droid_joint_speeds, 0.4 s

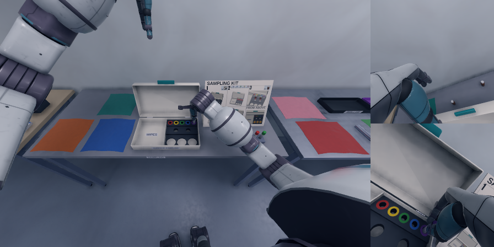R joints 34 32 -28 118 13 -94 48, 642 -201 98, 1 0 -100, 97 -24 1, 5, tips 22 46 153, 30 66 154, 6 75 154. L joints 99 17 -55 86 49 -104 51, 785 -22 530, -1 0 -100, -100 0 1, 119, tips 22 14 152, 30 -130 154, 6 -130 154. Torso joints 548. Base. Head -14 50. Camera 130 -19 673, 62 -15 -77, -24 -97 0

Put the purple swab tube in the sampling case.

[-0.02, 0.00, -0.01, -0.02, -0.02, 0.04, 0.00, 1.00, 0.000, 0.000, 0.000, 0.000, 0.000, 0.000, 0.000, 0.000, 0.000, 0.00, 0.00, 0.00, 0.00, 0.00, 0.00, 0.00, 0.00, 0.000, 0.000, 0.000, 0.000, 0.000, 0.000, 0.000, 0.000, 0.000, 0.000, 0.000, 0.000, 0.000, 0.00, 0.00]
